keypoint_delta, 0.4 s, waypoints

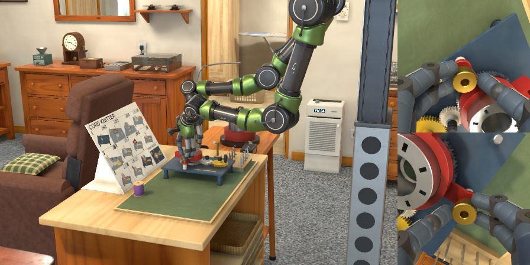R -15 676 2165, 3 99 -11, -30 12 95, 20, tips 0 -20 146, 12 17 147, -12 17 147. L -66 676 2023, -6 99 10, -52 -11 85, 22, tips 0 23 145, 12 -15 146, -12 -16 147. Base. Camera 795, 0 28 96, 100 1 0

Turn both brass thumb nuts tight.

R507500500470501513504498483t500510496i500493497m500491496 L494500499534501492492497517t500490497i500506498m500507497 B500500500
